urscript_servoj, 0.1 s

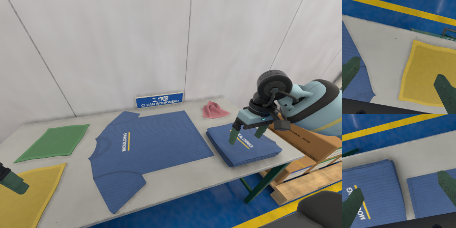R joints 87 71 -48 119 -87 111 -134, 397 -377 1060, 0 -1 -100, 0 100 -1, 110. L joints 93 72 -55 118 94 -108 46, 401 373 1059, 0 0 -100, 0 100 0, 110. Torso joints 455. Base. Head -15 35. Camera 170 -23 1387, 79 -21 -57, -26 -97 0
servoj([1.5230, 1.2374, -0.8399, 2.0723, -1.5250, 1.9398, -2.3471]) # right
rq_move(0) # right
servoj([1.6227, 1.2485, -0.9642, 2.0626, 1.6346, -1.8916, 0.7959]) # left
rq_move(0) # left
set_torso([0.455])
set_base([0.000, 0.000, 0.0000])
set_head([-0.2625, 0.6098])

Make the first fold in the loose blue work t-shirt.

servoj([1.5242, 1.2357, -0.8400, 2.0734, -1.5251, 1.9413, -2.3445]) # right
servoj([1.6218, 1.2504, -0.9640, 2.0620, 1.6348, -1.8904, 0.7935]) # left
set_base([0.009, -0.012, 0.0090])
